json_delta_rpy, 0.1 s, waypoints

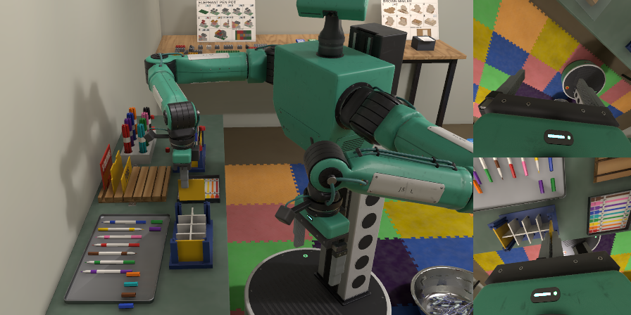R 520 1 161, 0 0 -100, -40 -92 0, 3. L 436 516 250, 0 0 -100, 0 -100 0, 110. Base. Camera 880 1067 850, -39 -79 -48, -90 44 0

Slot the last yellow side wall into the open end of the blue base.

{"right": {"position": {"x": 0.3, "y": 0.2, "z": -4.4}, "grip": 0.00}, "left": {"position": {"x": 0.1, "y": -0.2, "z": 0.0}, "rotation": {"roll": 0.1, "pitch": 0.0, "yaw": 0.0}}, "base": {"forward": 0.0, "left": 0.2, "turn_left": 0.0}}
